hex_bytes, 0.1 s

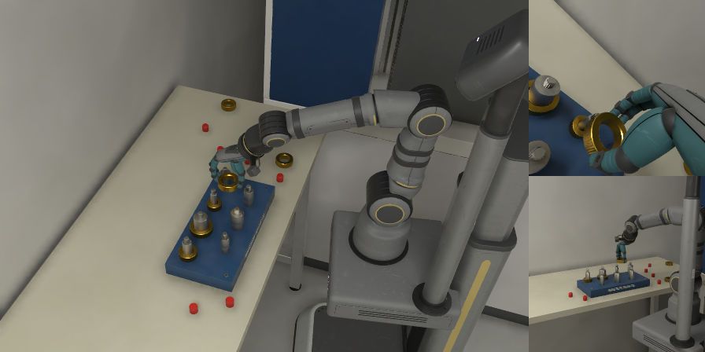R -62 983 1012, -1 100 0, -90 -1 45, 44, tips 13 10 105, 20 66 105, 5 66 105. Base. Camera 1118, 2 69 72, 100 -2 0

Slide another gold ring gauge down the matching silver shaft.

86F78882A800800800A38800800800800800800800800800800800800
